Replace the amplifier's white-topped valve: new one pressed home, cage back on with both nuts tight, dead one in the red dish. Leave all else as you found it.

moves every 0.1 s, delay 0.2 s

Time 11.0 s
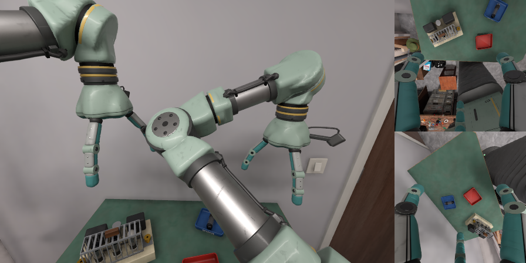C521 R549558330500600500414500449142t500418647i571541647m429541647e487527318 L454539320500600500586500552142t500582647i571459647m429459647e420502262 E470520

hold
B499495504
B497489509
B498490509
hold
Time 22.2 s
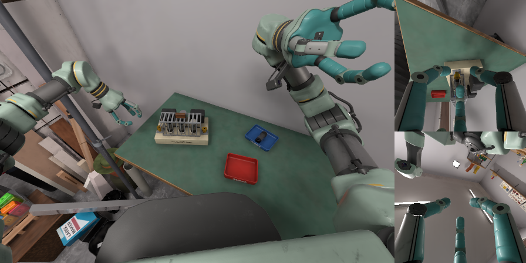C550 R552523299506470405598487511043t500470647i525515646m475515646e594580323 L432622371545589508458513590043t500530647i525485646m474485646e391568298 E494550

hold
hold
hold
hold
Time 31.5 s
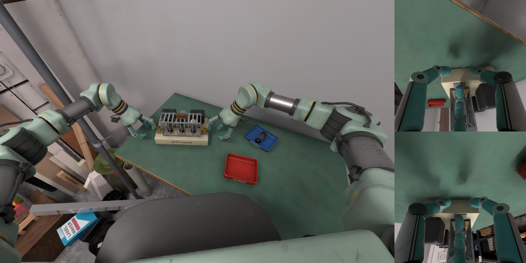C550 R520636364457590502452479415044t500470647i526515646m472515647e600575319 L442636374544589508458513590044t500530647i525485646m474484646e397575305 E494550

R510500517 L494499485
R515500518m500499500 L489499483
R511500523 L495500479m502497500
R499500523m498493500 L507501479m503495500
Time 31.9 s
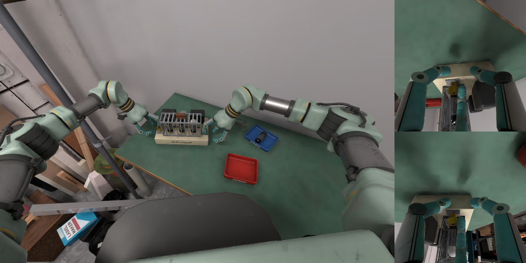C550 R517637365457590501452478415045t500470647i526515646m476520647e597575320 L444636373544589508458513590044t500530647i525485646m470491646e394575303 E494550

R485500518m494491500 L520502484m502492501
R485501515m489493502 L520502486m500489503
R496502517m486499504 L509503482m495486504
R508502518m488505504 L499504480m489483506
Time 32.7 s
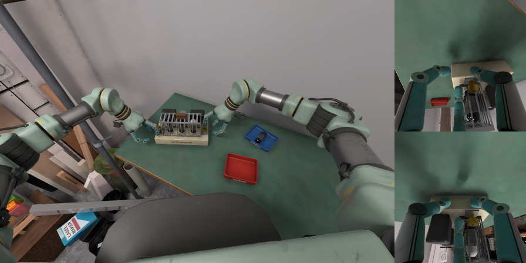C550 R517637375456590502452478415045t500470647i526515646m470513647e591574324 L445637363544589508458513590046t500530647i525485646m474480647e387576297 E494550

hold
Lm501501500
hold
R504500498 L500499504
R515500483 L489499519
R523500466 L481499536
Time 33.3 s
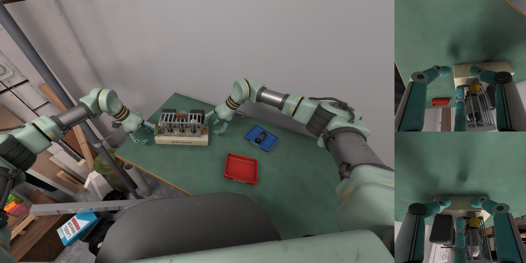C550 R518637376456590502452478415044t500470647i526515646m474515647e591574324 L444637362544589508458513590044t500530647i525485646m474485646e386576297 E494550

R509500456 L496500546
R486500458 L519499543
R476500479 L528499522
R484500501 L520499500
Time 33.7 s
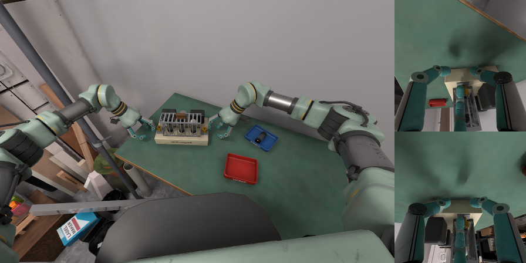C550 R521636366457590502452479415044t500470647i526515646m474515647e600574319 L440637372544589508458513590044t500530647i525485646m474485646e395575304 E494550

R502500514 L501499488
R514500517 L490500484
R514500520 L492500481m501496500
R506500524m499496499 L500500478m503493500
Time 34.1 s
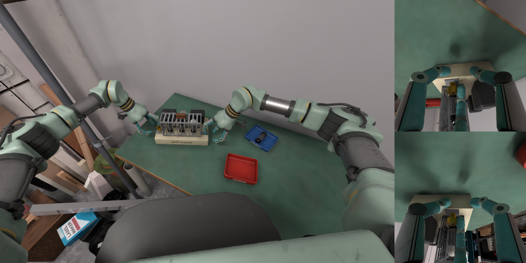C550 R516636364457590502452478415044t500470647i526515646m475517647e597575320 L445636374544589508458513590043t500530647i525485646m473489646e396575305 E494550

R491500521m498494500 L515501481m503491501
R482501516m493493501 L523502486m501489502
R490501516m488496503 L515502485m496489503
R504503516m482500505 L500502485m492490504
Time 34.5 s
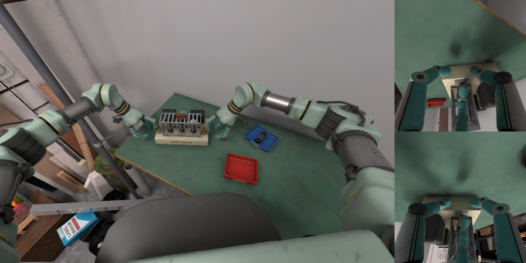C550 R518636370456590501452478415039t500470647i526515646m485519643e596574321 L443636369544589509457513590040t500530647i525485646m477492644e390575300 E494550

R523502499m484504505 L479500503m494497502
R532500477m496502501 L472499525m498502500
R513500460m502502500 L492499542m500504499
R488500459m505502499e513500493 L517498542m501504499
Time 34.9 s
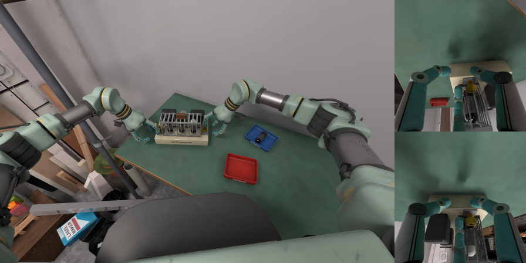C550 R519636373456590502452478415046t500470647i526515646m469513647e596574321 L443637365544589508458513590045t500530647i525485646m474481647e389576299 E494550

R477500479 L528499522
R484500501 L519499500
R502500515 L501500487
R514500518 L490500484
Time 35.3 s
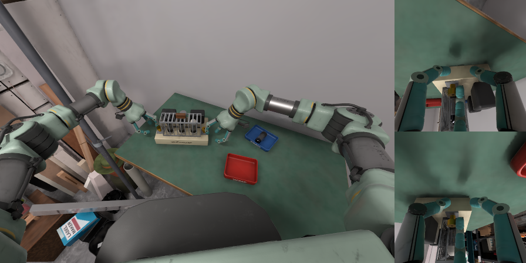C550 R517636362457590502452479415044t500470647i526515646m473515647e598574320 L445636376544589507458513590044t500530647i525485646m474485646e398575306 E494550

R514500521 L492500481m502497500
R506499524m500496500 L500500478m504493500
R491499521m497492500 L514501481m503491501
R482500516m492491502 L523501487m501489502
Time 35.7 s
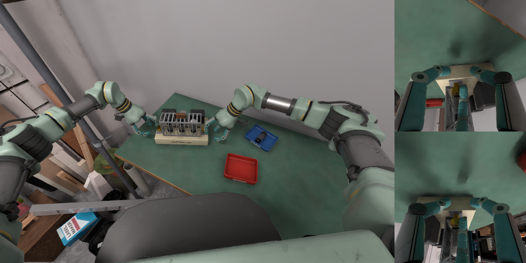C550 R519636367456590501452478415044t500470647i526515646m479522646e597573321 L443636371544589508457513590043t500530647i525485646m473493645e391575301 E494550

R489502516m487494503 L515502486m497489503
R504503516m485501505 L500502485m492491504
R525502499m490505503 L479500502m494497502
R533499477m499504500 L472499525m498502500
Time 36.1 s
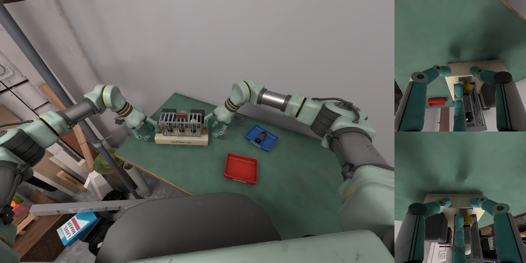C550 R515636372456590501452478415041t500470647i526515646m475510646e591573324 L447636366544589508458513590043t500530647i525485646m477483646e389576299 E494550

R513499460m503503499 L492498542m500504499
R487500460 L518498542
R477500479 L528499522
R484500501m501500500 L520499501m500501500
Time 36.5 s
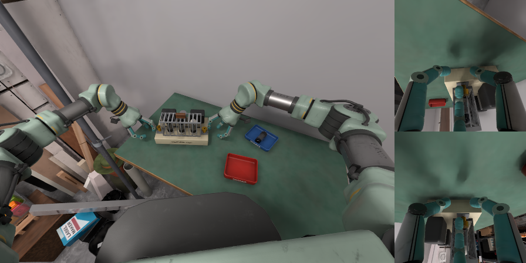C550 R522636368457590502452479415045t500470647i526515646m472514647e599573319 L440636370544589508458513590045t500530647i525485646m474483647e391575301 E494550

R502500515 L501500487
R514500518 L489500484
R513500521 L491500481
R506499524m499496500 L500500478m504494500
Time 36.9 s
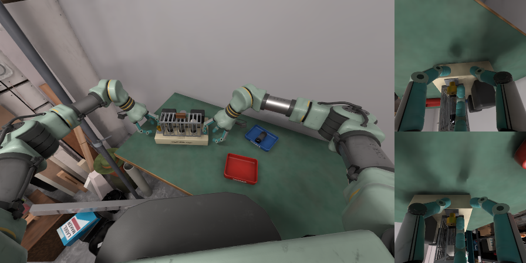C550 R516636364457590502452478415044t500470647i526515646m475517646e597574320 L446636374544589508458513590044t500530647i525485646m472488647e396574305 E494550

R491500521m497492500 L515501481500501500500m504492500
R483500516m492491501 L523502486m502490501
R490502516m486493503 L515502486m497490502
R504503516m484501505 L500502485m492491503
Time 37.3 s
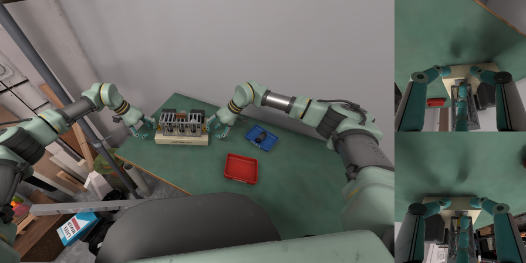C550 R518635370456590502452478415037t500470647i526515646m486515643e594573322 L444635368544589509457512590038t500530647i525485646m480491644e390575300 E494550

R524502499m488505504 L479500503m494497502
R532500477m499504501 L472499525m498502501
R513500460m503503499 L492498542
R488500460m505502499 L518498542
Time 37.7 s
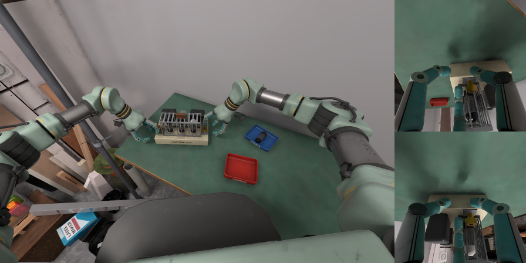C550 R519636373456590502452478415046t500470647i526515646m469513647e596573321 L443636365544589508458512590045t500530647i525485646m474481647e388575299 E494550

R477500479 L528499522
R484500501 L520499500
R502500515 L501500487
R514500518 L489500484
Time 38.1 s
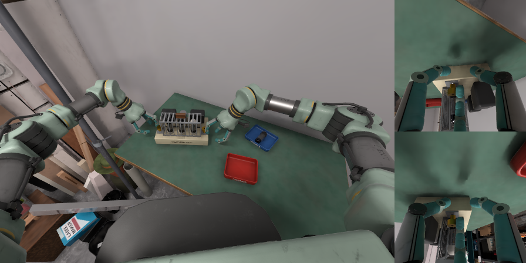C550 R518636362457590502452479415044t500470647i526515646m473515647e599574319 L445636376545589508459513590044t500530647i525485646m474484647e398574306 E494550

R513499521 L491501481m502497499
R506499524m499496500 L500501478m503496499
R491499521m497494500 L515501481m503494500
R483501516m492493502 L523501486m501492501
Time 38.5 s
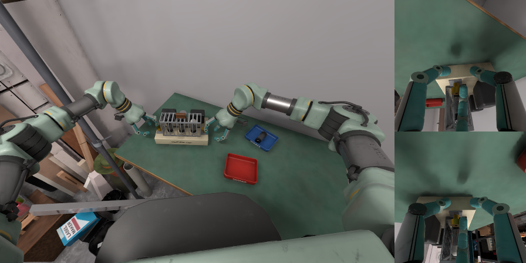C550 R519636367456590501452478415043t500470647i526515646m480522646e597573321 L443635371544589509457512590043t500530647i525485646m472492646e391574301 E494550

R489502516m486495503 L515502485m497489503
R502503519m482500506 L503503481m492486505
R510502517m483504505 L494502484m489488505
Rm495502501 L493500490m497498501
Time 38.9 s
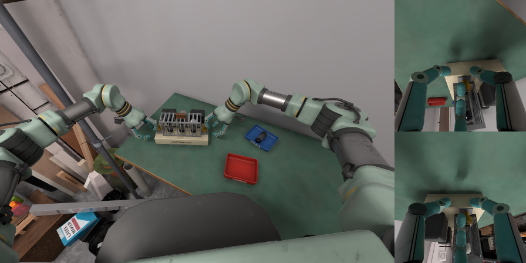C550 R516635372456590502452478415036t500470647i526515646m483509643e593573323 L446635367544589508458512590037t500530647i525485646m483489643e390575300 E494550

R506500506m502502499 Lm500503500
Rm505502499 Lm501505499
hold
Rm502500500
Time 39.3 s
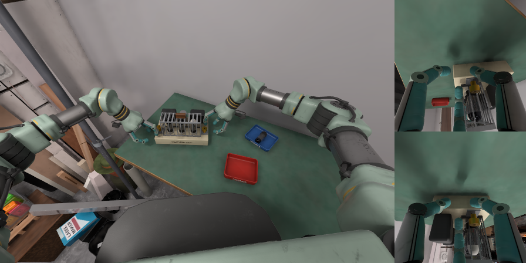C550 R518636376456590502452478415045t500470647i526515646m470514647e591573324 L444636362544589508458512590045t500530647i525485646m473482647e386575297 E494550

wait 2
R516500483 L489499519
R524500465 L481499536
R511501454 L495499548
R486501457 L519499544
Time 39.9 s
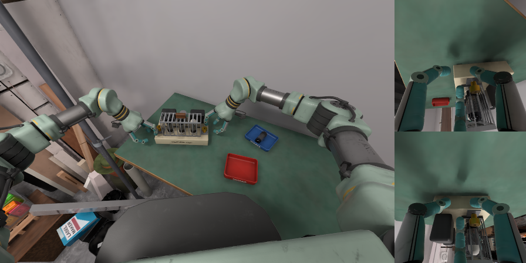C550 R518636375456590502452479415044t500470647i526515646m474515647e592573324 L444636363544589508458513590044t500530647i525485646m474484646e386575297 E494550

R476500479 L528499523
R484500501 L520499500
R502500515 L501500487
R514500517 L490500484
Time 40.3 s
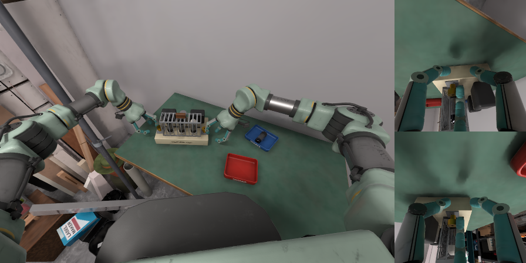C550 R517636362457590502452479415044t500470647i526515646m474515647e599574319 L445636376545589508459513590044t500530647i525485646m474485646e397574306 E494550

R513500520 L491500481m501497500
R505499523m498496500 L500501478m504493501
R491500521m496493500 L514501481m504491501
R483501516m491492501 L523502486m502489502e499508496
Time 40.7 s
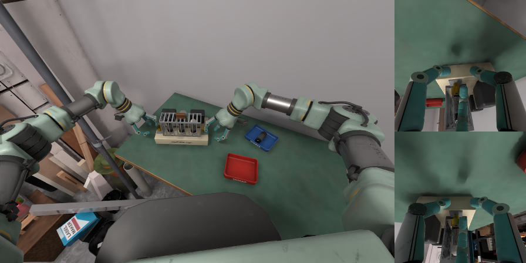C550 R519636366457590501452478415044t500470647i526515646m478521646e598574320 L443635372544589509458512590044t500530647i525485646m471492646e393574303 E494550

R490502516m486495503 L516502485m497489503
R504502516m484501504 L500502484m492490504
R524501499m489505503 L479500502m494496502
R501500498500500500500m499503501 L504499503m498501500
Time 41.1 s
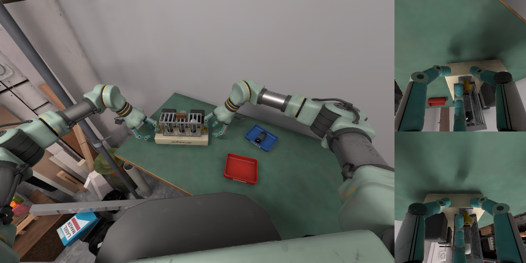C550 R515636372456590502452478415039t500470647i526515646m478509644e592574323 L447636366544589508458513590041t500530647i525485646m479485646e390576300 E494550

R493500495m504503500 L513499506m500504499
hold
hold
Rm502501500
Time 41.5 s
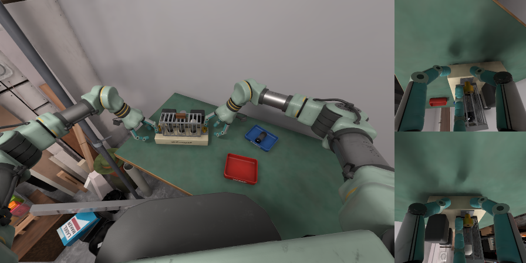C550 R516636372456590502452478415045t500470647i526515646m471514647e593574323 L446636366544589508458513590045t500530647i525485646m474483647e389576299 E494550

R501500502 L503500500
R498500506 L506499495
R498500509 L507499492
R508500503 L497499498
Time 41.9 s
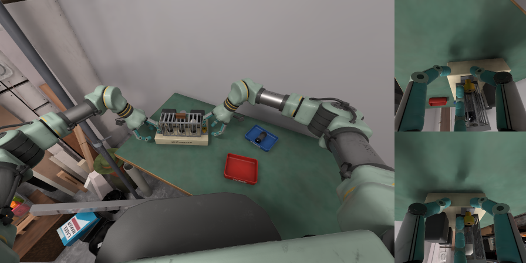C550 R515636372456590502452478415043t500470647i526515646m474514647e592574323 L447636366544589508458512590044t500530647i525485646m474485647e390576299 E494550

R519500491 L486500510
R519500475m499500500 L486500527m499500500
R509500464 L495499538
R490500463 L514499539
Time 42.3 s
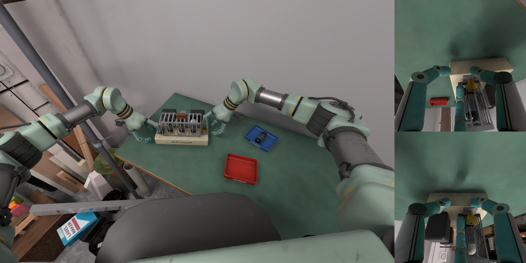C550 R516636373456590502452478415043t500470647i526515646m475515647e592573323 L446636365544589508458512590043t500530647i525485646m475485646e389576299 E494550

R477501469m499505501 L525499532m494508501
R476502489499499501500m496510503 L528501513m485511504
R488502509m496506502 L520502493m483501505
R505501518m499503500 L499500485m494500501
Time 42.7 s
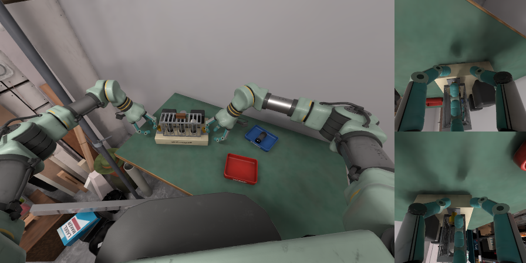C550 R516635363456590502452478415040t500470647i526515646m477511645e598574320 L445635376545589508459513590037t500530647i525485646m487485642e397575306 E494550

R514500518 L492500483m495499501
R512500520m496499500 L494500481
R504499523m498497500 L502500479m502493500
R491499521m498489500 L514500481m508490500
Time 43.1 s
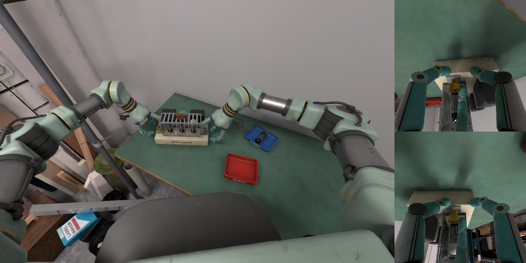C550 R514636365456590501453478415046t500470647i526515646m475523647e595575321 L448636372544589508458512590046t500530647i525485646m467492647e394575303 E494550

R486498519m496483500 L520500484m513485500
R495499522m490478501 L513500480m514479500
R508500524m483476502 L500502477m513474501
R520500517m478475503 L488503484m510468502
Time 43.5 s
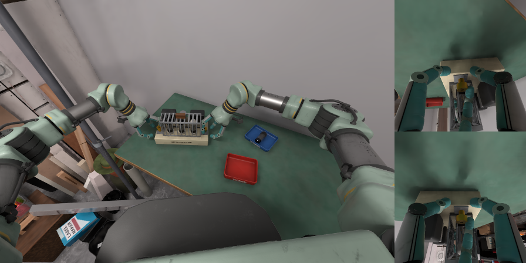C550 R513636369455589500454477414047t500470647i526515646m488532644e592575323 L449635369544589510456512589047t500530647i525485646m465505645e392576302 E494550

R526499502m478472502 L481506501m512467502
R522498483m479469501 L485504521m521471499
R512498472m485466498 L494504534m525482496
R495498471m493468496 L511504536m524497495
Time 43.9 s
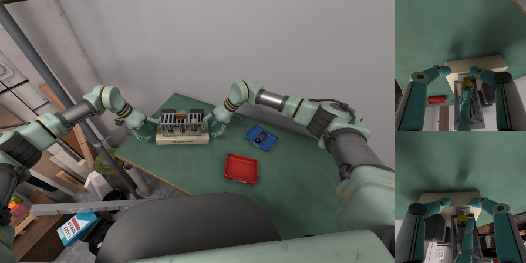C550 R515636371455589500455477414051t500470647i526515646m479535646e592575323 L446635366545589510457513589053t500530647i525485646m457488648e389576299 E494550

R482499478m497476495 L522504529m523507495
R480499494m500486496 L521503511m520518496
R489499510m499495499 L512504494m516520497
R503500518m498502501 L497506486m511519498
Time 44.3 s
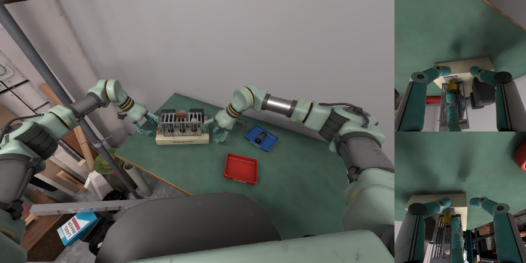C550 R514636362456590502453478415045t500470647i526515646m469500644e597575320 L448634376546588507459514590054t500530647i525485646m478461644e399574307 E494550

R511500520m494503502 L491507483m511520498
R510501523m491502502 L492508481m512517497
R503500525m490499502 L498508479m514515496
R490500522m491495501 L511508483m519514494
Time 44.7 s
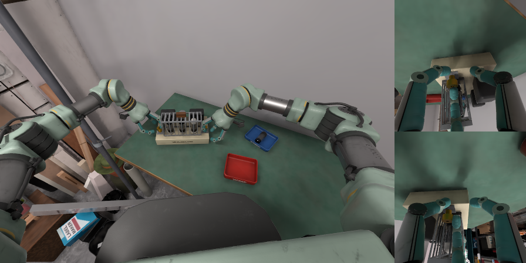C550 R514636365455589501453477415040t500470647i526515646m476506644e596575321 L449634373547588508459514590048t500530647i525485646m477473646e396575305 E494550

R484499519m489490501 L517508486m519514493
R493499522 L509509483m520510493
R505500525m479484502 L496510480m517506493
R517501517m474482503 L484510489m518499493
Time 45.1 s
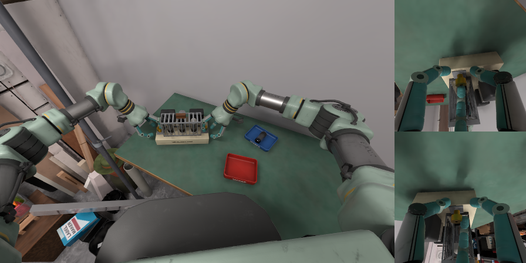C550 R513636369455589500454477414041t500470647i526515646m485521645e592575323 L450633369546588509458513590043t500530647i525485646m473490647e391575302 E494550

R524500503m470477503 L477508504m522493494
R521498484m471470501 L480506523m527490494
R510498472m478466499 L489505536m531495492
R493497471m487468496 L505505537m534503489
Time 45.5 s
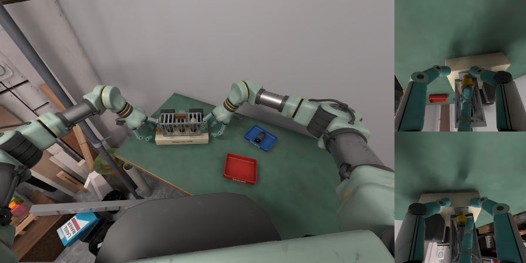C550 R515636371455589500455477414050t500470647i526515646m479535647e592575323 L447634366547588508458514590049t500530647i525485646m462494648e388576299 E494550

R480498479m493476495 L516505530m533513488
R479498496m497485496 L516506511m531519487
R488499512m498494498 L510507495m526523488
R502501519m496501500 L497509488m520526488
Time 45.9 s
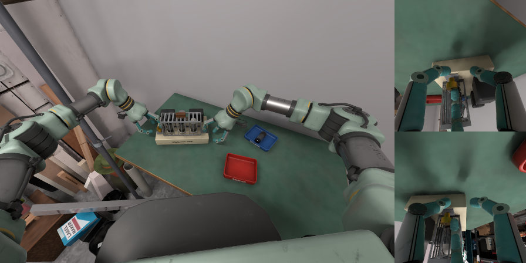C550 R515636362456590502453478415048t500470647i526515646m464502645e597575320 L447634375546588507459514590051t500530647i525485646m475468647e397574306 E494550

R510502521m493503501 L488509486m517525489
R509502524m490500502 L490509483m518522489
R502501527m492497501 L495509481m520519489
R490500524m493492500 L507508484m523519488
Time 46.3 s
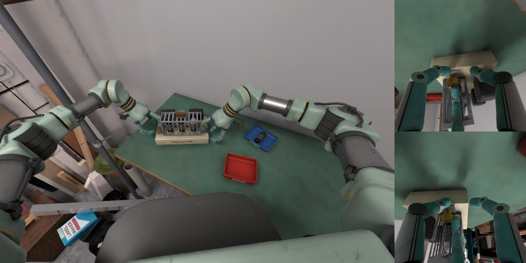C550 R514635365455589501453477415044t500470647i526515646m471509645e595575321 L449633372547588508459514590045t500530647i525485646m476479646e393575304 E494550

R484500520m493488500 L513508487
R493501523m488484500 L506508484m526512488
R503502527m481482501 L497509479m525507488
R506503526m476480501 L494509480m525502488
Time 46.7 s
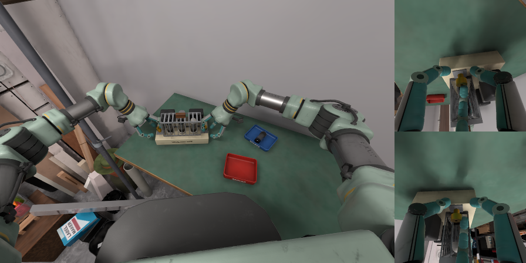C550 R512635370454589501454477414041t500470647i526515646m485522645e591575323 L449633368547588509458513590043t500530647i525485646m472496646e390576301 E494550

R507502522m472475502 L493508486m529494489
Rm470470502 Lm532491489
Rm470465501 Lm534488489
Rm470461500 Lm536487489
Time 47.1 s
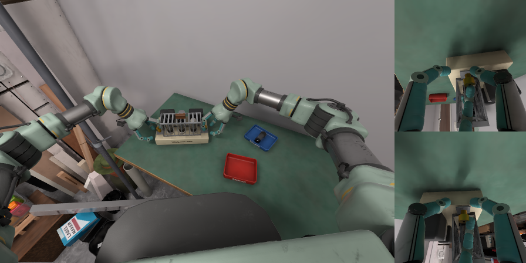C550 R513636374454589500455477414048t500470647i526515646m486534644e589575324 L449634364547588509458513590048t500530647i525485646m464505645e388576299 E494550

Rm470458499 Lm537485488
Rm470456498 Lm539484488
Rm471456497 Lm540482487
R500499506 L498505498m542480487
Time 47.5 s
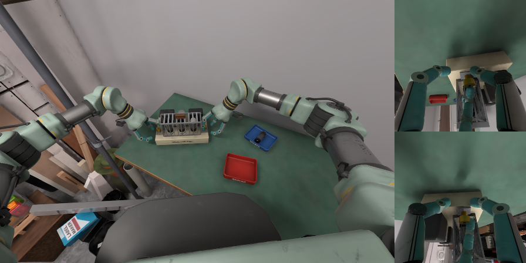C550 R514636374455589500455477414050t500470647i526515646m483536645e589574325 L448634364546588509457513590049t500530647i525485646m462504645e387576299 E494550

R501499501m472456497 L499506503m543479486
R502499494 L500506510m544477486
R502499488m474458497 L500507515m543477485
R504499488m476461496 L497507515m541480484
R507499492 L490508510
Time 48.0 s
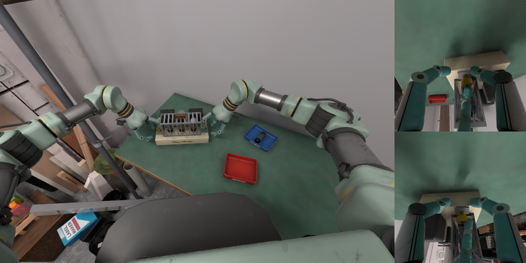C550 R514636372455589500454477414047t500470647i526515646m481530646e590575324 L449634366546588509458513590046t500530647i525485646m466497646e389576300 E494550

R511497497 L484506506m535491483
R515493500m488475494 L479502504m534495483
R516488501m491476494 L479497505m536499483
R515484501m497477494 L481492508m537505482
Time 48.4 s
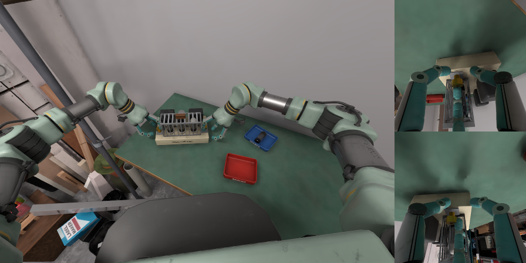C550 R515636367455589500454477414047t500470647i526515646m467513647e594575322 L448634371546588509458513590047t500530647i525485646m474476646e392575303 E494550

R512484501m503478493 L493488511m504508499
R510485502m507479493 L499490510m479503511
R506490502m505487495 L501493507m473503513
Rm509514503 L501496505m478503509
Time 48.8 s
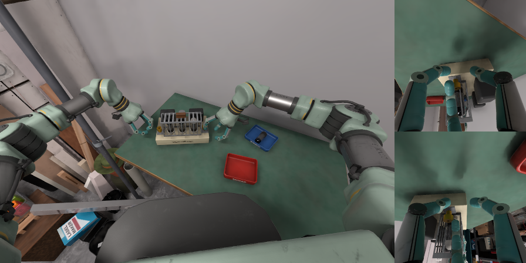C550 R519633364456590500454478414049t500470647i526515646m463507647e598573320 L442632372545589508458513590038t500530647i525485646m505479633e392572303 E494550

Rm508519504 Lm487503504
Rm506517503
R502500501m503509501
Lm499501500
